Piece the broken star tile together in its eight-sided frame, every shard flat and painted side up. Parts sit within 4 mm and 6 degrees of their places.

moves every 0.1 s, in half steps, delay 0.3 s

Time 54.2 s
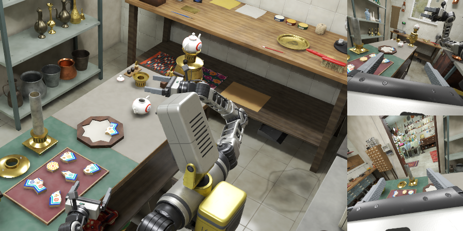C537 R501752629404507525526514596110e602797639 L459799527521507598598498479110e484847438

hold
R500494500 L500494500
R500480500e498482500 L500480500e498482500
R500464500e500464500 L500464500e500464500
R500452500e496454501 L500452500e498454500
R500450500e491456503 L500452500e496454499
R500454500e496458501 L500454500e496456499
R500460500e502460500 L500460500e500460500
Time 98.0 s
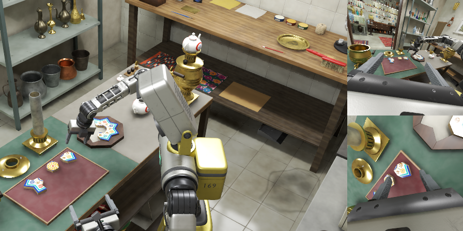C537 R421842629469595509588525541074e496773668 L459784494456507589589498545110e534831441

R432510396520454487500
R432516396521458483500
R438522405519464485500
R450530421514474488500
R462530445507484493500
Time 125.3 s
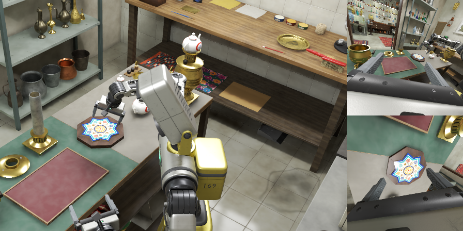C537 R455825657475594525404472509110e533780675 L459784494456507589589498545110e534831441

hold
hold
hold
hold
hold
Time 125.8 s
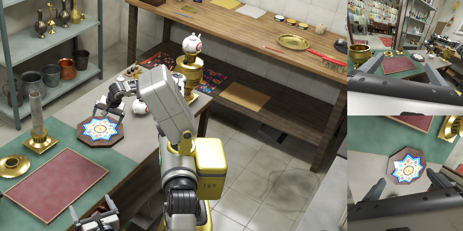C537 R455825657475594525404472509110e533780675 L459784494456507589589498545110e534831441

done
